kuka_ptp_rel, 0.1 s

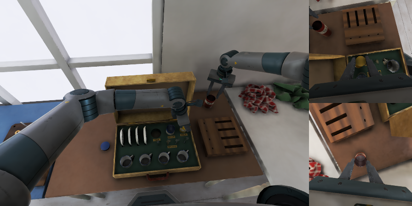R joints 80 44 -110 69 -88 62 -124, 680 -418 112, 0 0 -100, 50 87 0, 46. L joints 62 1 -93 88 -118 65 -2, 487 -215 111, 0 -35 -94, -100 0 0, 39. Torso joints 845. Base. Head -5 53. Camera 131 -10 802, 60 -5 -80, -9 -100 0

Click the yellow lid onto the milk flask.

L: PTP_REL {A1 0.42, A2 0.05, A3 0.27, A4 0.58, A5 0.28, A6 0.49, A7 0.36}
L: GRIP(29.1)
